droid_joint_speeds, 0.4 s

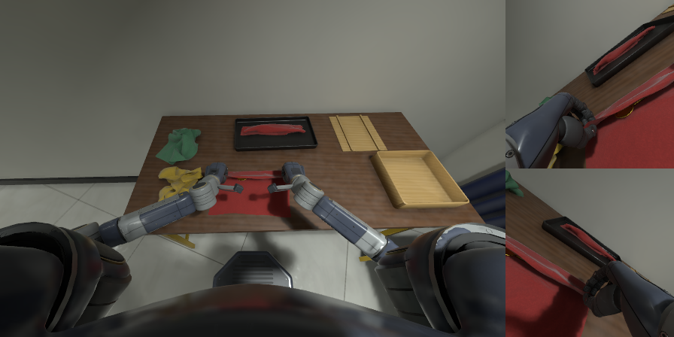R joints 78 34 -119 106 -12 -53 61, 467 -139 39, 25 5 -97, 97 0 25, 0, tips 15 43 122, 21 56 124, 4 57 124, -12 53 121, -28 56 109. L joints 64 44 -120 105 -13 -58 78, 466 123 37, 25 -5 -97, -97 -1 -25, 0, tips 16 -43 122, 21 -56 124, 4 -58 124, -12 -54 122, -28 -56 110. Torso joints 646. Base. Head 0 57. Camera 102 0 674, 54 0 -84, 0 -100 0

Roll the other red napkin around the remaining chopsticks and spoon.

[0.22, -0.01, -0.30, -0.03, -0.31, 0.13, 0.22, 1.00, 0.000, 0.000, 0.000, 0.000, 0.000, 0.000, 0.000, 0.000, 0.000, 0.000, 0.000, 0.000, 0.000, 0.000, 0.000, 0.16, -0.07, -0.23, -0.02, -0.31, 0.07, 0.17, 1.00, 0.000, 0.000, 0.000, 0.000, 0.000, 0.000, 0.000, 0.000, 0.000, 0.000, 0.000, 0.000, 0.000, 0.000, 0.000, 0.000, 0.000, 0.000, 0.000, 0.00, 0.00]
